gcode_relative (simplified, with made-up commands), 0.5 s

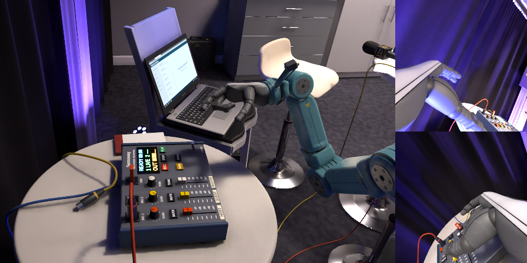R 347 -526 1126, 77 59 -23, 60 -80 -5, 51, tips 15 1 124, 16 91 125, 6 44 74. L 409 75 1128, 0 -99 -13, -91 6 -40, 96, tips 15 12 123, 21 -106 124, 4 -106 125. Camera 688 124 1533, -34 -77 -54, -93 36 8

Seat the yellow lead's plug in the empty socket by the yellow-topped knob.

T1 G91 G1 X98.3 Y-27.9 Z-42.2 A-6.1 B9.4 C1.4 S19.8
T1 M100 (thumb) 0.0 15.9 0.3
T1 M100 (index) 0.0 -17.8 0.2
